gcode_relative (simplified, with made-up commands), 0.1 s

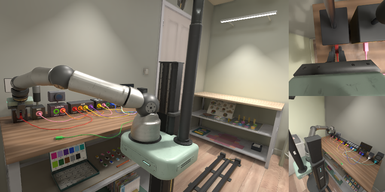R 459 -627 50, 0 -42 -91, -100 -1 0, 11. Base. Camera 554 492 364, -70 -70 -17, -71 70 6

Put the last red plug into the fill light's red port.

G91 G1 X0.0 Y0.0 Z0.0 A0.0 B0.0 C0.0 S25.7
